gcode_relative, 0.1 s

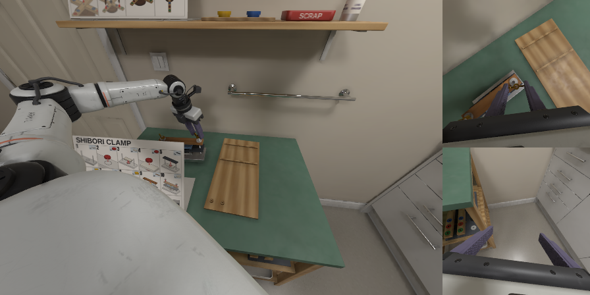R 395 -357 790, 70 12 -71, 17 -99 0, 128. L 478 523 949, 29 4 -96, 14 -99 0, 43. Base. Head 42 42. Camera 132 56 1375, 55 50 -67, 67 -74 0

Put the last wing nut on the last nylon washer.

T2 G91 G1 X3.7 Y3.3 Z-2.0 A0.0 B0.0 C0.0 S33.7
